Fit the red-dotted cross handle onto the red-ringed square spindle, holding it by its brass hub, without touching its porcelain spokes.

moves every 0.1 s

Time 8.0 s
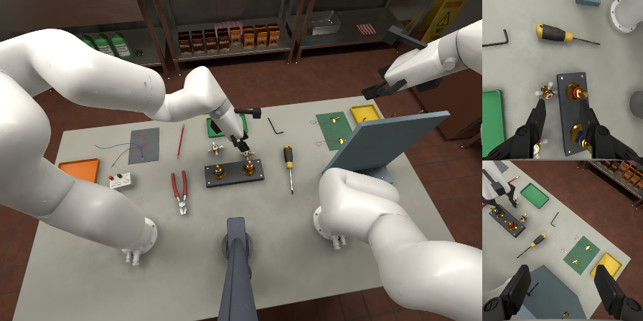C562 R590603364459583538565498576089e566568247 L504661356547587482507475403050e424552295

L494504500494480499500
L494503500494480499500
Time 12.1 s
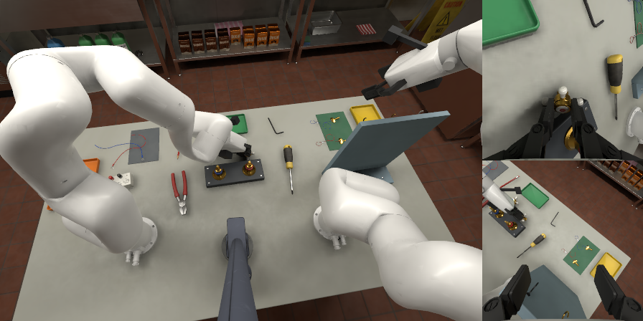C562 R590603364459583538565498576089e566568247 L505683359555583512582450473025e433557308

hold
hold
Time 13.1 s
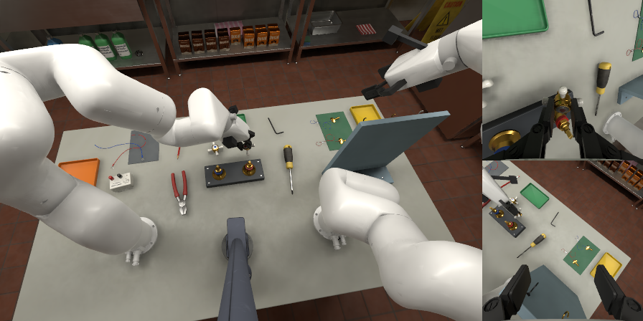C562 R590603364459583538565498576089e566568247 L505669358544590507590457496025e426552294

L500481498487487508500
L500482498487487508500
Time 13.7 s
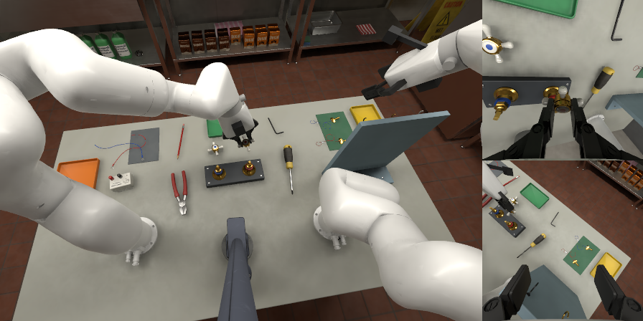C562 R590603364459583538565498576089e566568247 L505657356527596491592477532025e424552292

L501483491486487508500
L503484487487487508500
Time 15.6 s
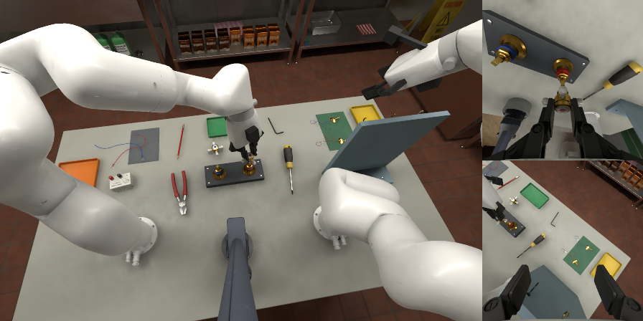C562 R590603364459583538565498576089e566568247 L508657342517595474583501555025e427552294

L500508499
L500505500
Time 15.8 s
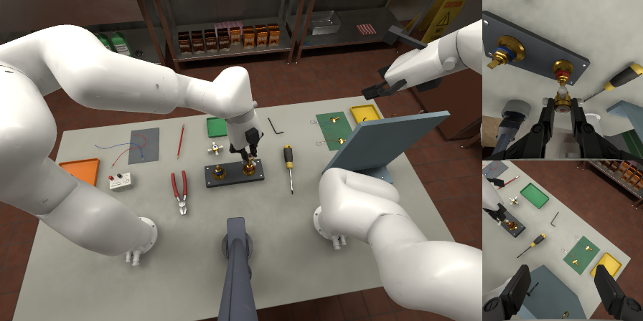C562 R590603364459583538565498576089e566568247 L508659342516595475583500555025e427553295

L500504500
L500504500
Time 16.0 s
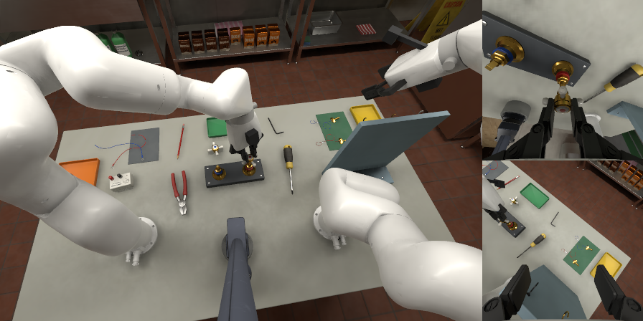C562 R590603364459583538565498576089e566568247 L508660342517595475583500555025e427553295

L500504499
L499504499
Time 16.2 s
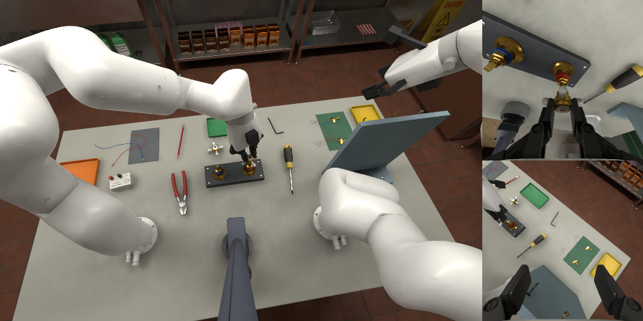C562 R590603364459583538565498576089e566568247 L508661342516595475583500555025e427553296

L500503500
L500503499
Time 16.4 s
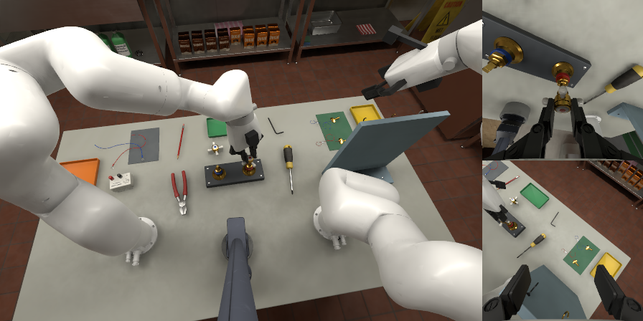C562 R590603364459583538565498576089e566568247 L508661342517595475583500555025e428553296

hold
hold
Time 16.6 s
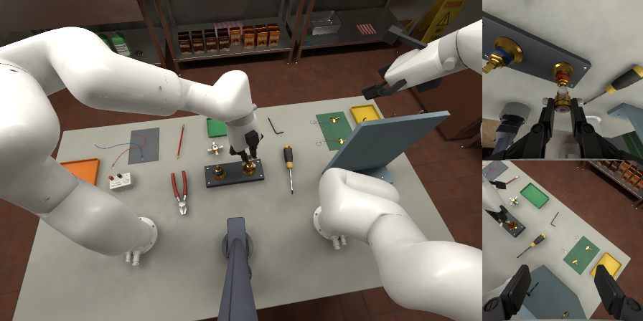C562 R590603364459583538565498576089e566568247 L508661342517595475583500555025e428553296

hold
L500503499
L499506499
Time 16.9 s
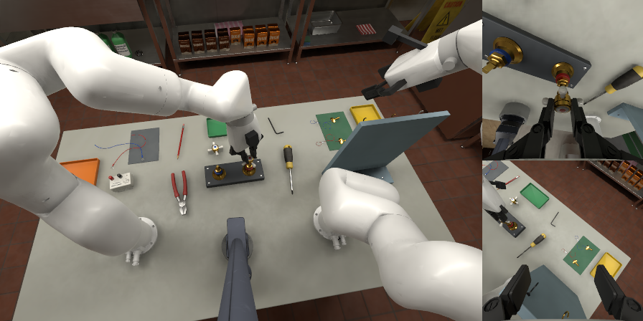C562 R590603364459583538565498576089e566568247 L508661342517595475583500555025e428553296

L499508499
L499508499
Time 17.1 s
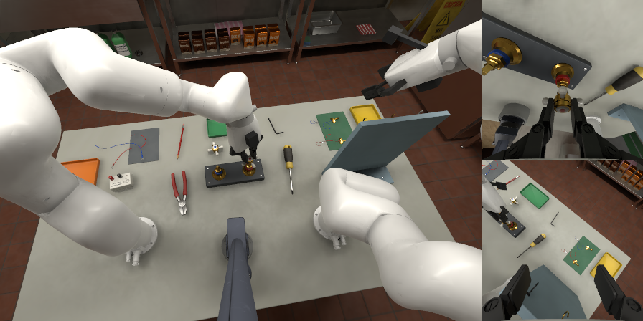C562 R590603364459583538565498576089e566568247 L508662342517595475583500555025e428553296

L499507499
L499508498
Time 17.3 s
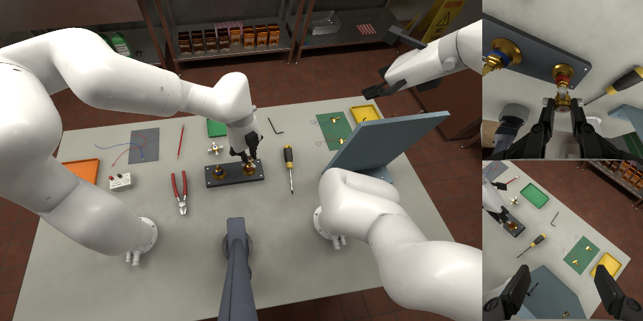C562 R590603364459583538565498576089e566568247 L508663342517595475583500555025e428553296

hold
hold
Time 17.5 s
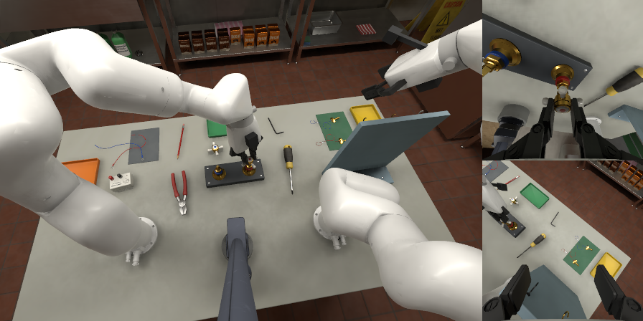C562 R590603364459583538565498576089e566568247 L508664342517595475583500555025e428553297

hold
L499505498
L498505498
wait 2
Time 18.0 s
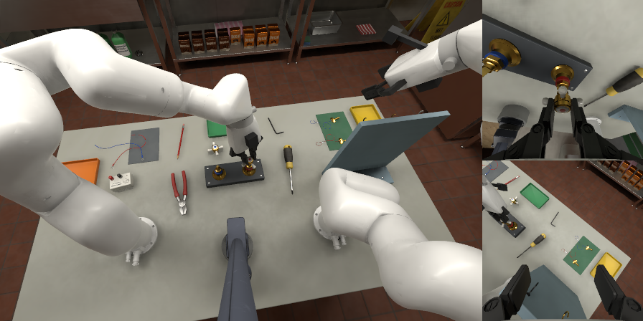C562 R590603364459583538565498576089e566568247 L508664342517595475583500555025e428553297

L499502499
L499500500
L499499500
hold
L499498500
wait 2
L500499500
L500499500500500500510
L500499500500500500508
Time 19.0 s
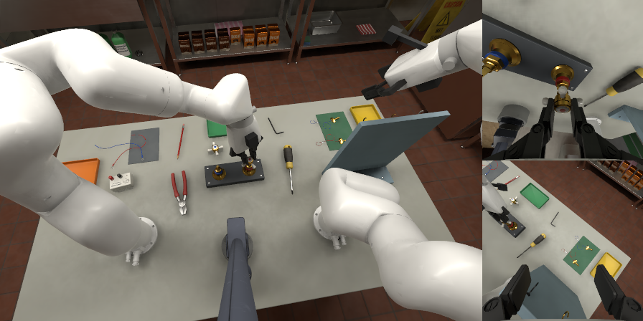C562 R590603364459583538565498576089e566568247 L508664342517595475583500555025e428553297

hold
hold
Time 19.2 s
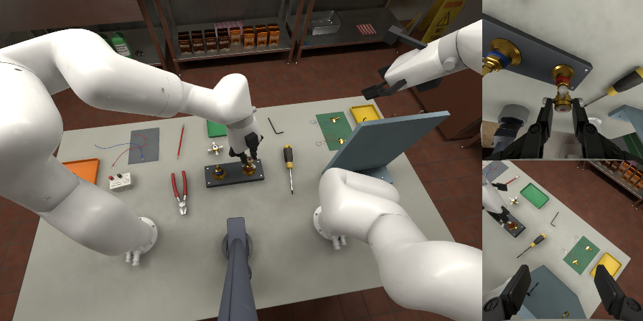C562 R590603364459583538565498576089e566568247 L508664342517595475583500555033e428553297

hold
hold
L500499501
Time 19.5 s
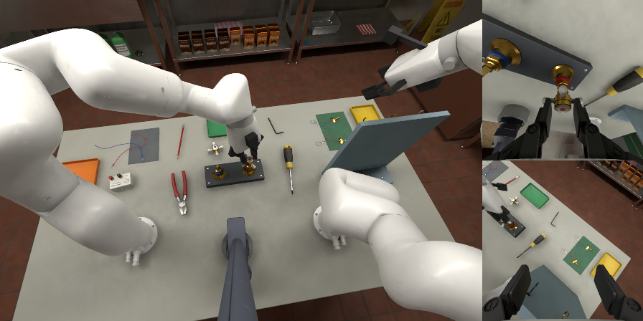C562 R590603364459583538565498576089e566568247 L508663342517595475583500555033e428553297

L500493500
L500484500
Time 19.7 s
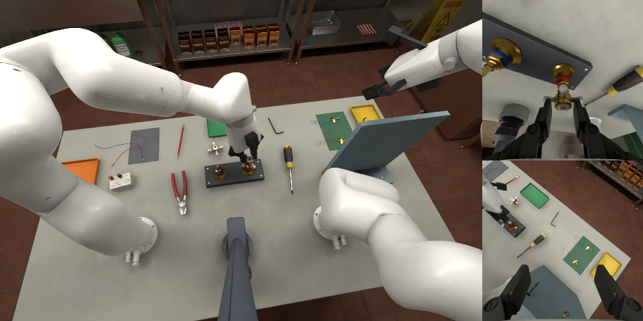C562 R590603364459583538565498576089e566568247 L508662342517595475583500555033e428553296

L498473502
L495467502500500500527
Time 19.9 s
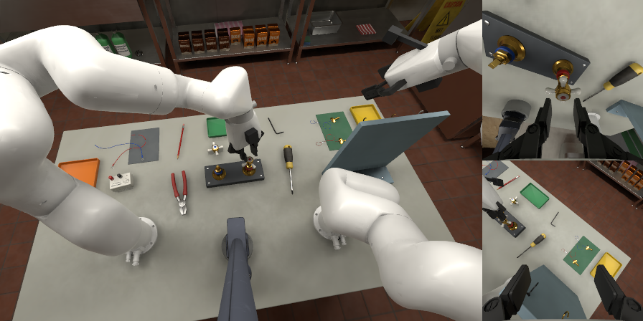C562 R590603364459583538565498576089e566568247 L508656342517595475583499555033e426552294

L491463504
L490463504
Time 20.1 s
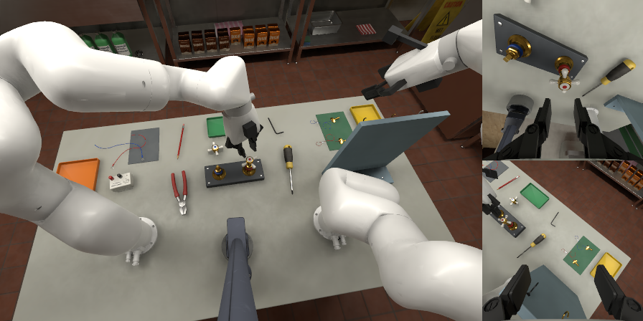C562 R590603364459583538565498576089e566568247 L506649343517595476583499555037e424551290

L489466505
L491471504
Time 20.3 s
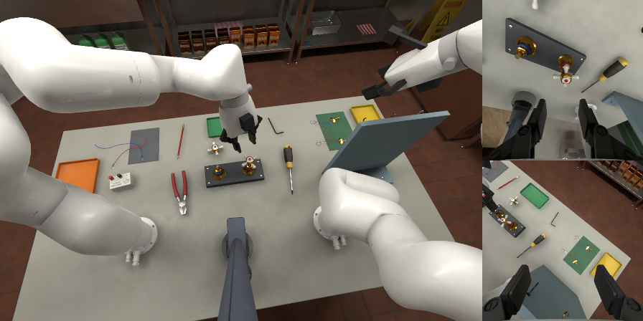C562 R590603364459583538565498576089e566568247 L504643344517595476583499555053e422551287

L493478502
L495483503
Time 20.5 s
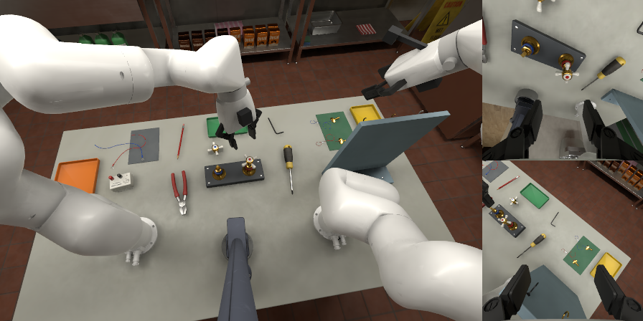C562 R590603364459583538565498576089e566568247 L503639344517595476583499555060e421551285

L497491501
hold
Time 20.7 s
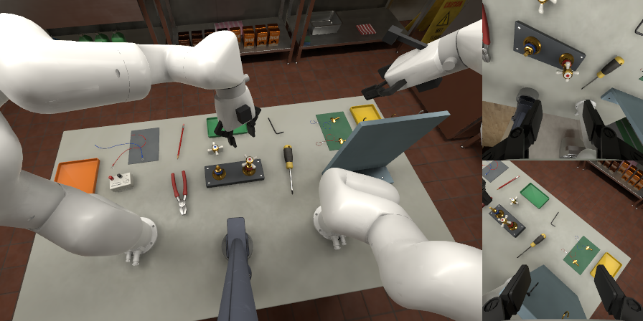C562 R590603364459583538565498576089e566568247 L502637345517595475583499555060e421551284

hold
hold
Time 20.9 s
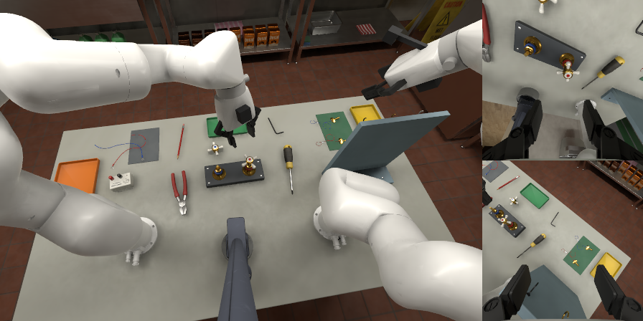C562 R590603364459583538565498576089e566568247 L502637345517595475583499555060e421551285

L500500500
hold
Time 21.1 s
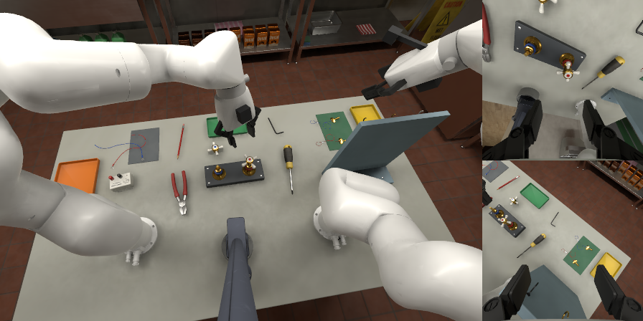C562 R590603364459583538565498576089e566568247 L502637345517595475583500555060e421551285

hold
hold
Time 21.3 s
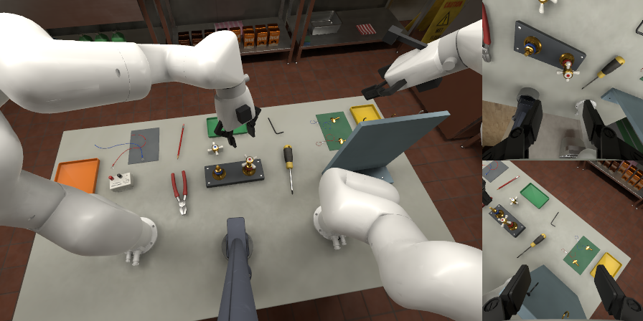C562 R590603364459583538565498576089e566568247 L502637345517595475583500555060e421551285

hold
hold
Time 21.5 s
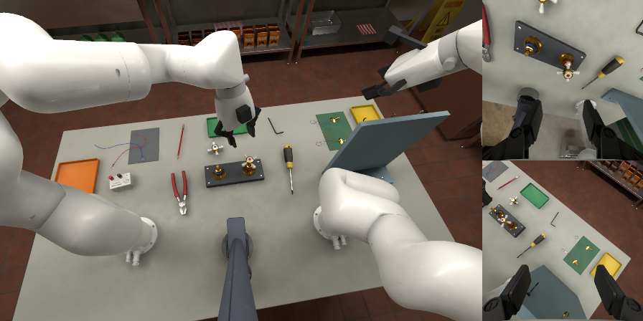C562 R590603364459583538565498576089e566568247 L502637345517595475583500555060e421551285

done
